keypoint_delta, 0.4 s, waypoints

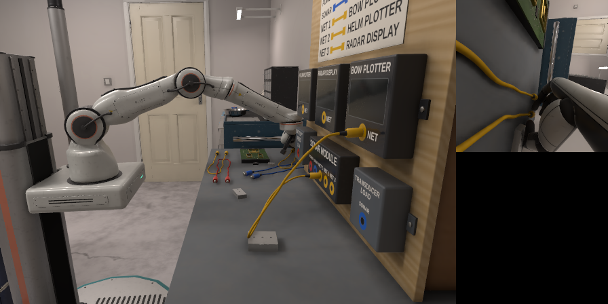R 357 319 1322, 73 59 35, -45 1 89, 14, tips 24 41 155, 25 92 156, 9 61 105, -14 57 94, -31 56 84. Base. Camera 1175, 0 23 97, 100 1 0

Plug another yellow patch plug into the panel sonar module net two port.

R500501500497501507503501494t500505500i500496501m500501500r500500499l500500500 B500500500
